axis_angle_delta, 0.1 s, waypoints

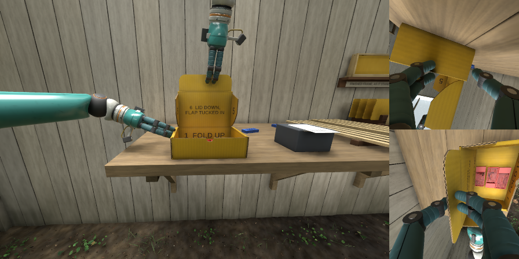R 672 -25 240, 36 11 -92, -92 -7 -37, 7, tips 0 -13 145, 12 9 147, -12 12 147. L 628 119 57, 15 -91 -39, 93 26 -24, 61, tips 0 39 146, 12 -39 147, -12 -41 146. Base. Head 3 14. Camera 192 5 173, 97 5 -24, 5 -100 0

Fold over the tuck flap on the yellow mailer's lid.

right position: 0.6 0.0 -0.6; rotation: 0.08 -1.00 0.00 7.6; gripper: 0.1; thumb: 0.0 0.0 0.1; index: 0.0 -0.2 0.0; middle: 0.0 -0.6 0.0
left position: -0.2 0.0 -1.5; rotation: 0.93 -0.36 -0.10 2.4; gripper: 5.8; thumb: 0.0 0.1 0.0; index: 0.0 0.0 0.0; middle: 0.0 0.5 0.0
base: 0.0 0.0 0.0
head: 0.4 0.0
